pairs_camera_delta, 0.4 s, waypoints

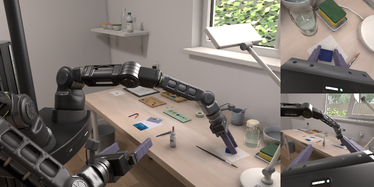R -27 156 768, 46 -24 86, 84 -20 -51, 110. L 416 243 1140, 52 85 10, -36 32 -87, 45. Camera 636, -3 -94 -33

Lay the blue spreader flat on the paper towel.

R: position x=+0 y=+0 z=+0 rotation rx=+0.1 ry=+0.0 rz=+0.1 grip=-41 | L: position x=+0 y=+1 z=+0 rotation rx=-0.1 ry=-0.2 rz=+0.0 grip=+11
